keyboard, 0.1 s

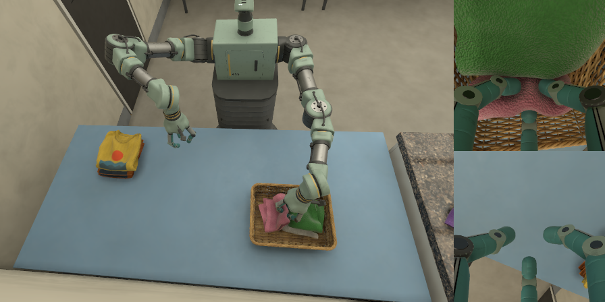R -241 826 530, -1 100 -8, -100 0 8, 36, tips 0 -26 146, 23 13 146, -23 13 146. L 167 959 266, -27 96 -8, 42 5 -91, 22, tips 0 20 146, 17 -9 146, -14 -8 146. Base. Camera 1835, -6 87 49, 100 7 0

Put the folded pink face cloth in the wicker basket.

L> x1
